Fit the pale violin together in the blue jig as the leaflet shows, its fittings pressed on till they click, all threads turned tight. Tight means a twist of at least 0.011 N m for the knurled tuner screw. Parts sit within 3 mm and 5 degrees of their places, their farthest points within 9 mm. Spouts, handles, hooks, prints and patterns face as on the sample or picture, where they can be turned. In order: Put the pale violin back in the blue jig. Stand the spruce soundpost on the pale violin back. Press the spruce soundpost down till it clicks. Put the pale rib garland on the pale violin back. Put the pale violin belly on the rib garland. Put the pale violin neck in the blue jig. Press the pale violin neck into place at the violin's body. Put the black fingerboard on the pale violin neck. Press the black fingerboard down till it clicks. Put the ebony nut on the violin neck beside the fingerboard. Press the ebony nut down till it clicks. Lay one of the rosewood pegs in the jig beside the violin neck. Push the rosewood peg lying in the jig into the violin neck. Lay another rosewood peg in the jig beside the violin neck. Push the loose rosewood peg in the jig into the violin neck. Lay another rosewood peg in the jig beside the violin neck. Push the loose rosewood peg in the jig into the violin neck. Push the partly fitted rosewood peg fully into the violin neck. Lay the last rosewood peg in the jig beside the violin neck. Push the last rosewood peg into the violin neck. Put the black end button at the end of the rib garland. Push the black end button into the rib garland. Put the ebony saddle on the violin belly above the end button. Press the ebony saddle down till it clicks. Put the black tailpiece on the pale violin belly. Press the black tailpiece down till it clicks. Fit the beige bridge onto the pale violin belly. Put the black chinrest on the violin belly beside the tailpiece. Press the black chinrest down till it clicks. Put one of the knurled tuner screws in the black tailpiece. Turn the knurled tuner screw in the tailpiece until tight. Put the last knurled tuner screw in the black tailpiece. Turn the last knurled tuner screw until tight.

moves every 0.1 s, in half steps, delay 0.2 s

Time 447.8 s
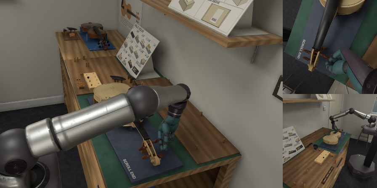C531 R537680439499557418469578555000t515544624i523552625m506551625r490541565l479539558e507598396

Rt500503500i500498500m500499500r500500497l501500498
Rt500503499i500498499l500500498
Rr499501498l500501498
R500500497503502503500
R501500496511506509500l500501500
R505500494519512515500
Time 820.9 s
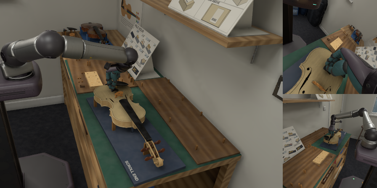C531 R473662527500600500452500588000t515540624i524552625m506553625r490542558l478541553e419583459

R497500500501638498500
R497500500501638498500
R496500499501638498500
R496500502501636498500
R497502500501632498500
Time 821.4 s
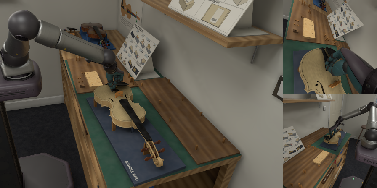C531 R473662527499600500543501590000t516539624i524552625m506553625r490542558l478541553e401564461

R498500499500608497500
R498496499500582497500
R498496499500560497500
R498496499500550497500
R501498498500546497500
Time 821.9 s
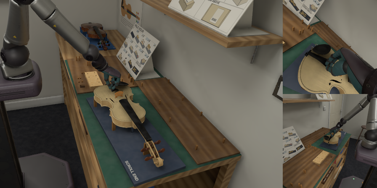C531 R472662527499600501590501543000t516540624i524552625m506552625r490542558l478541553e396546486

R501498498498544499500
R501498498498544499500
R498496499498542499500
R498498499500542500500
R500498497500540500500
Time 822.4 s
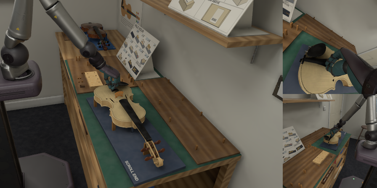C531 R472662527500600501599500510000t516540624i524552625m506552625r490542558l478541553e394540514

R500498497500540500500
R500498497498540499500
R500498497498542499500
R500498497498550499500e472542650
R500498497498560499500e468560664
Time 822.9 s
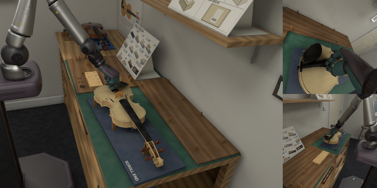C531 R472662527500600501598501482000t516540624i524552625m506552625r490542558l478541553e390542537

R501496498498568499500
R501496498497576500500
R501496498497594500500e467640681
R501496498497610500500
R501496498497624497500
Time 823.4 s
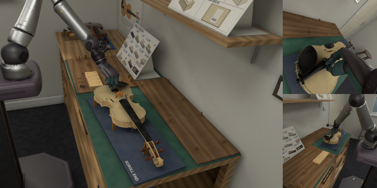C531 R472662527499600501579501439000t516539624i524552625m506552625r490542558l478541553e384558570

R500496497497632497500
R500498497498636499500
R499500494499638502500
R499500494499638502500
R499500494500630503500t500505498i499497499
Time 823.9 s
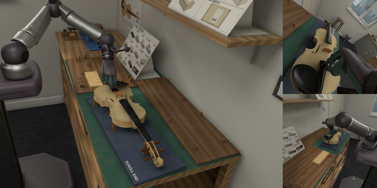C531 R473662528502600501503501400000t516539624i524552625m506552625r490542558l478541553e390588589

R498500493500594503500t500502499i499500500m500501500r500500502l501500501
Rt499497500i500505500m500505500r500500504l500500503
Rt499494500i501508500m500508500r500499504l501498505
Rt499494500i500508500m500507500r500500502l500499503
Rr500500502l500500502
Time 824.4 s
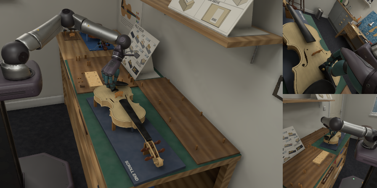C531 R473662527501600499446500416005t515537624i524556625m506557625r490541562l478540556e404595586

R500500497i499501500r500500502l500500502
hold
Rr500500502
Rr500499501
Rr500499501
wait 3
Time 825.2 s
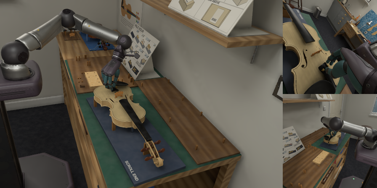C531 R473662527500600500446500416013t515533624i523560625m506561625r490540566l478539559e405595585

hold
hold
R499500494
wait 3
R500498497
R500490497
R498482499500494500500
R498482499500458500500e462486516
R498486499500418500500e426472528
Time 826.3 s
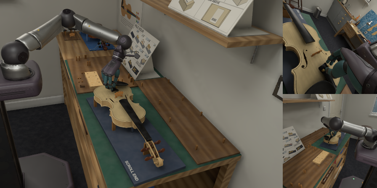C531 R473662527500600500446500416013t515533624i523560625m506561625r490540566l478539559e405594585

R497492500500386500500
R496496499500370500500
R497498497498364499500
R497500497498362499500
R497500497498364499500
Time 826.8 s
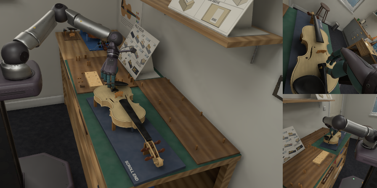C531 R473660527500600501504501400013t515533624i523560625m506561625r490540566l478539559e388584588

R495500496498368499500
R495500496500384497500
R497498497500400497500
R497496500501414496500
R499496502501424496500
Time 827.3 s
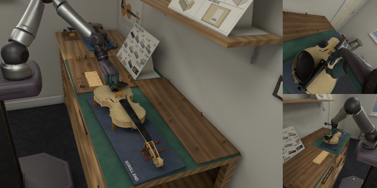C531 R472660526499600501580502440013t515533624i523560625m506561625r490540566l478539559e384554565

R500494500501438496500
R501492498500450497500
R501492498500456497500
R498494499501460498500
R498496499501462498500
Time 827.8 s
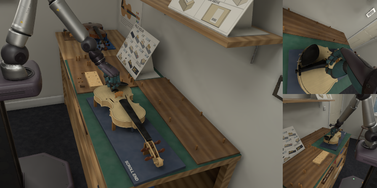C531 R472660527500600500598500482013t515533624i523560625m506561625r490540566l478539559e389541535

R498496499501462498500
R498496499501462498500
R498496499501460498500
R498496499501460498500
R500496500501458498500
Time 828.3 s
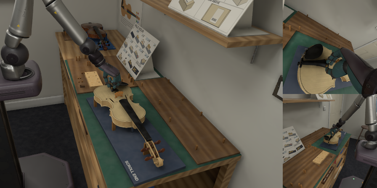C531 R472660527500600500600500509013t515533624i523560625m506561625r490540566l478539559e392539513

R501496498503458500500e508518394
R501494498503458500500
R500496500503456500500
R500498500500438500500
R498498499500414500500
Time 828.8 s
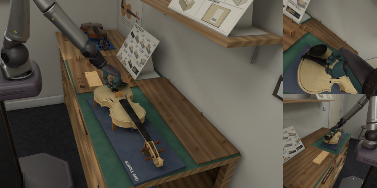C531 R473660526500600500593500537013t515533624i523560625m506561625r490540566l478539559e393542493

R500496497501390498500
R501494496503374500500
R502496494503368500500
R502498494501364498500
R501500496501364498500
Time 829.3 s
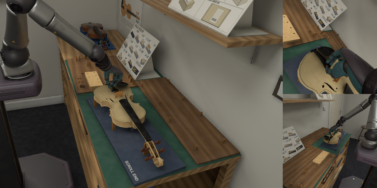C531 R473660527499600500551501586013t515533624i523560625m506561625r490540566l478539559e400557468

R500500497500362500500
R498500499500362500500
R497500500499362502500
R499502502499362502500
R499502502499362502500
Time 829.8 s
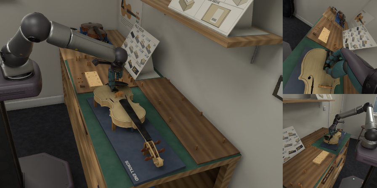C531 R473659526501600500460500592013t515533624i523560625m506561625r490540566l478539559e418576464

R497502503499362502500
R497502503497362500500
R496506505497386500500
R496514505496426502500
R497516503
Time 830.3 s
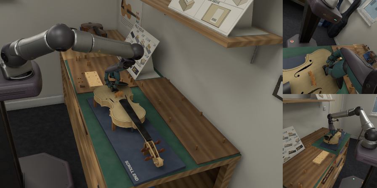C531 R473660526501600501402500522013t515533624i523560625m506561625r490540566l478539559e432584477

hold
hold
R497502500500498500500
R497500500
Rt500504500i500496500m500496500
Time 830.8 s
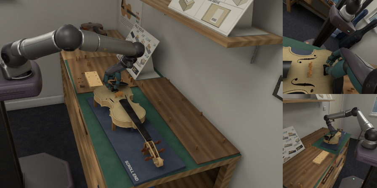C531 R473662526500600500400500498013t515533624i523560625m506561625r490540566l478539559e434585481

hold
Rt500504500i500496500m500496500
Rt500505500i500495500m500495500
Rt500506500m501500500
Rt500507500i500495500m500501500
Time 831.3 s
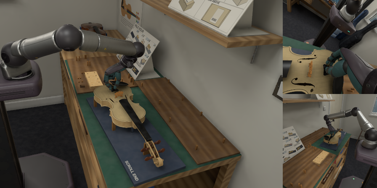C531 R473662526500600500400500498007t515534625i524555625m506557626r490540566l478539559e434585481

R497502500500508500500t500509499m500501499
R497502500500542500500t500507498i500499500m500496499e492506475
R496502499500582500500t501510496i499499498m500494498r500500498l501500498
R494502498500614500500r500500497
R495502496502630501500t502511497i499497499m500494498r500500497l501500497
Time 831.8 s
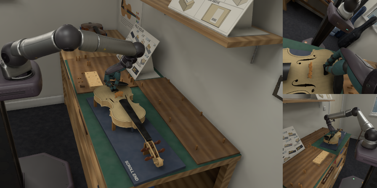C531 R474662527501600500401501516003t514537625i524551625m507557626r490540565l479539559e433585478

R497500497502638501500t501507499r500500497
R497498497502640501500r500500497l500500498
R497500497502640501500t500506498r500500497l500500498
R497500497502640501500r500501498l500501498
R497500500503640500500
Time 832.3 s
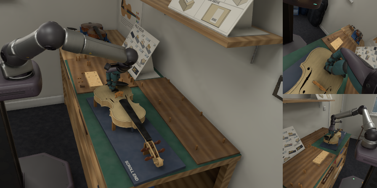C531 R473662526500600499451501587000t515540625i523551625m507555625r490540560l479539555e419577465

R497500500501640498500
R498500499501640498500r499501499l500501499
R497500497501640498500t499505499i500499500m499497499
R497502497501638498500r500501500l500500501
R497502497500634500500t500507498i500498499l500499501
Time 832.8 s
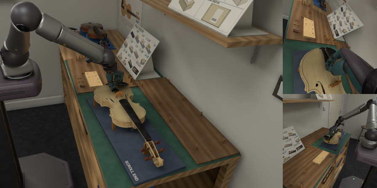C531 R473662527499600500543500590000t515539625i523550625m507555625r490541559l478541553e402559467

R500502497501610498500m500496499
R500500497500584497500r500500499l501500499
R500500497500564497500
R501498498498554499500t501506498m500496498
R501498498498550499500
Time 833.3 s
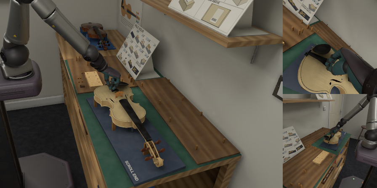C531 R472663527500600501592500538000t515541624i524550625m506554626r490542558l479541553e396543492

R503498500498546499500
R501498498498544499500
R503498497498542499500
R503498497500542500500
R503498497500540500500
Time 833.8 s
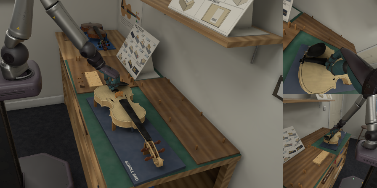C531 R472663527500600501600500507000t516542624i524550625m506554625r490542558l479541553e394540515

R503498497498540499500
R503498497498540499500
R503500497497544500500e474542656
R503498497497552500500
R504498495497558500500e464580679
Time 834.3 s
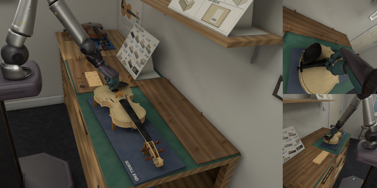C531 R472663527500600502597500478000t516542624i524549624m506553625r490542558l479541553e390542540

R504496495498560499500
R504496495498568499500e467608659
R504496495497588500500e470646668
R504496495497606500500
R503496497494622501500
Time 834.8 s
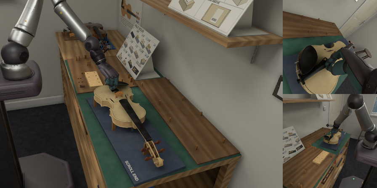C531 R472663527500600502578501438000t516541624i524549624m506552624r490542558l479541553e384560573

R501496496494630501500
R501498496496636502500
R501498496497638503500
R499500494497638503500
R499498494497628503500
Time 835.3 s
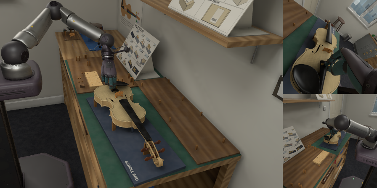C531 R473663528501600502512501401000t515539625i523548624m506552624r490542558l479541553e387587590

R499500494497592503500t501504499i500503501m500501500r500500502l500500501
Rt501497499i501509501m500505500
R497500495499522504500t502494500i501511501m500507500r500499506l500499505
Rt502494500i500510501
Rr500499505l500499504
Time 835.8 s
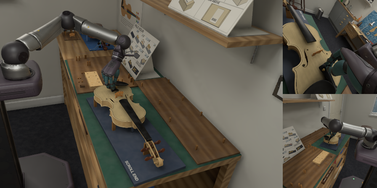C531 R473662527502600500447501415006t514536624i524556625m506557625r490541561l479540555e404598587

Ri500502500
Rt500500499l500500501
Rt500501500
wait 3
R498498499
R500490497
R500484497500494500500e492498504
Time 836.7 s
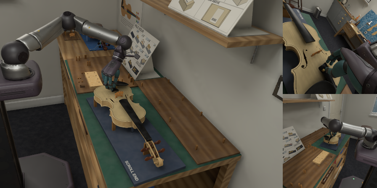C531 R473663527500600500446500416012t515533624i524561625m506560625r490540566l478539559e405598586

R500482497500458500500e461488517
R497488497500418500500e425474529
R496490499500386500500e401454531
R496492499500370500500e393430519
R497496497498364499500e400406497
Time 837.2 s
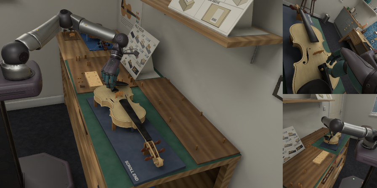C531 R473660527500600500477500403012t515533624i524561625m506560625r490540566l478539559e396595590

R497498495498364499500
R495500496498368499500
R495500496498374499500
R495500496500388497500
R497498497500404497500
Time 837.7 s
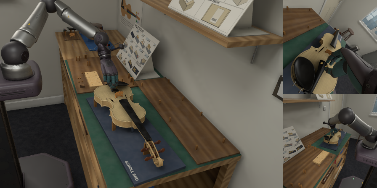C531 R473660527499600501563501422012t515533624i524561625m506560625r490540566l478539559e382570582

R498496499500416497500
R500496500500424497500
R500494500501436496500
R501492498501446496500
R498492499501456496500
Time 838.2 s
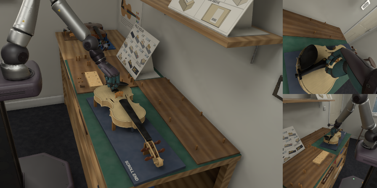C531 R472661527499600500596501471012t515533624i524561625m506560625r490540566l478539559e387545548

R498494499501460498500
R498496499501462498500
R498496499501462498500
R498494499501462498500
R498494499501462498500
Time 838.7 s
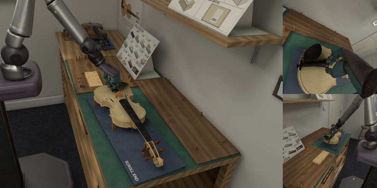C531 R472661527500600500600500497012t515533624i524561625m506560625r490540566l478539559e390540528

R501494498501460498500
R501496498500458500500
R501496498501456498500e511516394
R498496499503456500500
R500496500503456500500
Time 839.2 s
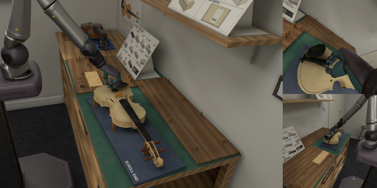C531 R472660526500600499596500527012t515533624i524561625m506560625r490540566l478539559e393540502

R500498500503442500500
R500498500501416498500
R500496497501390498500
R501496496501374498500e545584374
R502496494501366498500
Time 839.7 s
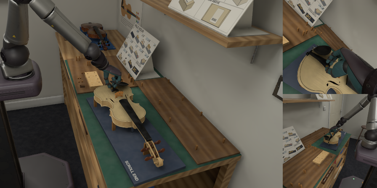C531 R472660527499600500574501568012t515533624i524561625m506560625r490540566l478539559e396548480

R501498496501364498500
R499500494500362500500
R498500496500362500500
R498500499500362500500
R498502499499364502500
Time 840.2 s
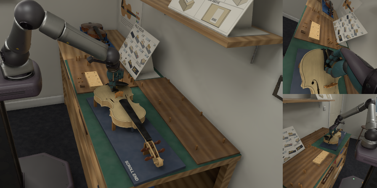C531 R473660526501600500489500599012t515533624i524561625m506560625r490540566l478539559e410565466

R499502502499364502500
R499502502499362502500
R497502503499362502500
R497502503497362500500
R497506503496382502500
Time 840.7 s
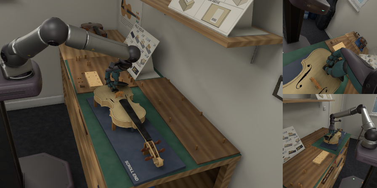C531 R473660526501600501413500550012t515533624i524561625m506560625r490540566l478539559e427578474

R499512504496420502500
R497516503
hold
hold
hold
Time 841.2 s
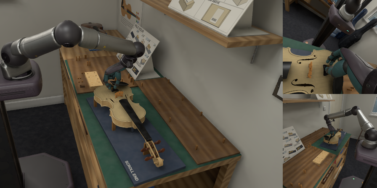C531 R473662526500600500400500499012t515533624i524561625m506560625r490540566l478539559e434582483

hold
Rt500505500i500496500m500496500
hold
Rt500506500i500495500m500495500
Rt500507499i500495500m500501500
Rt500508499i500495500m500501500
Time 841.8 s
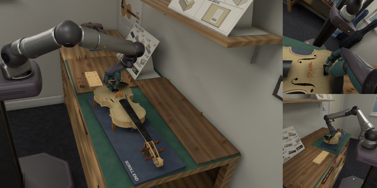C531 R474662526500600500400500498009t515534625i524558625m506558625r490540566l478539559e434582483

Rm500499500
R496504502500506500500t500509497i499499499m500495498r500500499
R494504501500538500500t500510496i499500499r500500497l501500497
R496504499500580500500t500511496i499499499m500494498
R496504499502612501500r500500497
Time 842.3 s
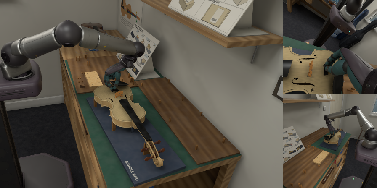C531 R474662527500600500400500500003t516537625i524552625m506558626r490540566l478539559e433582483

R497500497502630501500t500507499i500498500r500500497l500500498
R497500497502636501500l500500498e432466425
R497500497502640501500r500500497l500500498
R497500500502640501500t500506498i499498499r499501498l500501498
R497500500502640501500
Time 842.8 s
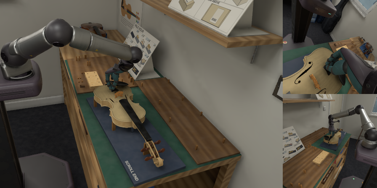C531 R473663526500600500427500569000t516541625i524552625m507557625r491540561l479540555e423576470

R497500500500640500500
R498500499500640500500r500501499
R498502499501642498500
R498502499501640498500t499506498i500499500r500501499
R498502499501640498500
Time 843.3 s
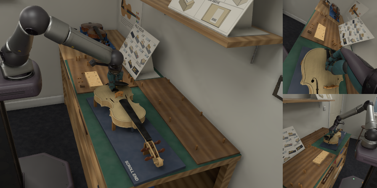C531 R473662527499600500513500599000t516541625i523552625m507556625r490541559l478541553e405561467

R500502497500636500500t499507498
R498502496498616499500
R499502494498590499500
R501500496500568497500
R501500496500558497500
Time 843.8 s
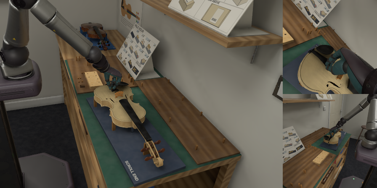C531 R472663527499600500585501552000t516541625i523552625m507556625r490542558l478541553e397544489

R500500497498554499500
R500500497498550499500
R501500498500546500500
R501500496500544500500
R501500496500542500500
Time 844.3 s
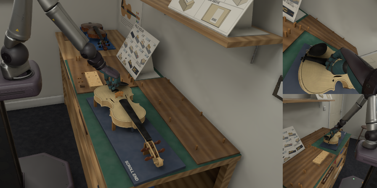C531 R472663527500600500599500515000t516541625i524552625m507556625r490542558l478541553e395540511

R501500496498540499500
R501500496498540499500
R501500496498540499500
R501500496498544499500
R501500496498550499500e467564679
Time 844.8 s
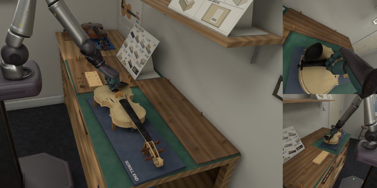C531 R472663527500600501599500487000t516541625i524552625m507555625r490542558l478541553e392541535

R501500496497554500500
R501498496497556500500e462598672
R501498496497560500500e464608653
R502498494498574499500t501507497i500502500
R501498493498592499500
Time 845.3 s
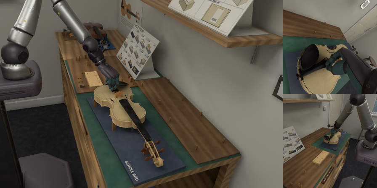C531 R472663527500600501589501454000t515541625i523550624m507555625r490542558l478541553e385556568

R499498494497610500500
R499498494497622500500
R499498494497632500500i500500501
R499498494497636500500
R498500496497640503500
